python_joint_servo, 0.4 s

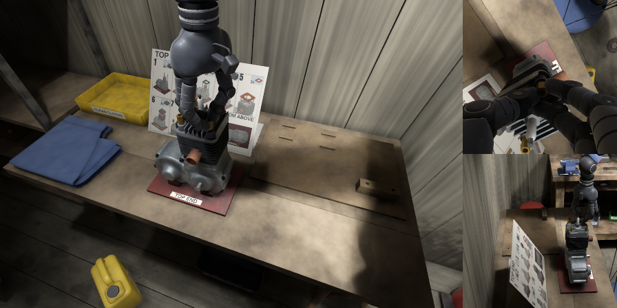R joints 131 9 -98 119 -67 34 66, 500 146 304, -1 1 -100, -75 66 1, 0, tips 0 -12 176, 15 14 177, -15 1 175. Torso joints 611. Base. Camera 134 15 606, 66 15 -74, 21 -98 0
arm.servo_j([2.284, 0.158, -1.703, 2.080, -1.174, 0.599, 1.153])
arm.gripper.move(0.000)
arm.move_thumb(0.000, -0.012, 0.176)
arm.move_index(0.015, 0.014, 0.177)
arm.move_middle(-0.015, 0.001, 0.175)
torso.move(0.611)
base.move(0.000, 0.000, 0.000)

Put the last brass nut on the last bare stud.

arm.servo_j([2.252, 0.164, -1.667, 2.082, -1.226, 0.585, 1.607])
arm.move_thumb(0.000, -0.005, 0.174)
arm.move_index(0.015, 0.007, 0.175)
arm.move_middle(-0.015, 0.000, 0.174)
torso.move(0.612)
